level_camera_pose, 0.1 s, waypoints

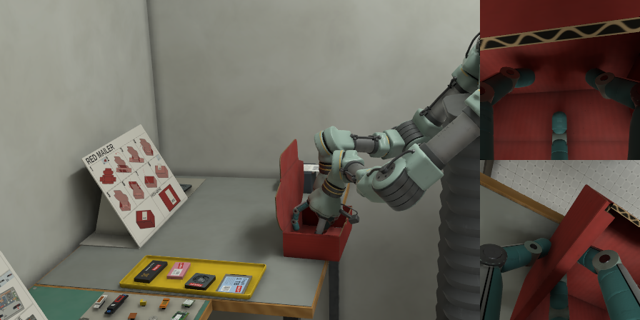R 226 708 1775, -3 100 4, -29 3 -96, 2, tips 0 -18 144, 5 1 144, -4 1 145. L 156 704 1661, -41 89 22, 1 24 -97, 59, tips 0 38 146, 33 -19 147, -31 -19 146. Base. Camera 1520, -1 28 96, 100 5 0
R556677694497600504471503404002t500500500i500500500m500500500 L539676665459589522501524403059t500500500i500500500m500500500 B500500500

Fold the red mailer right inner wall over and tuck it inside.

R548678696497600503471502404039t500528481i466482463m536481461 L530676667461589522501524403061m498500500 B500499500
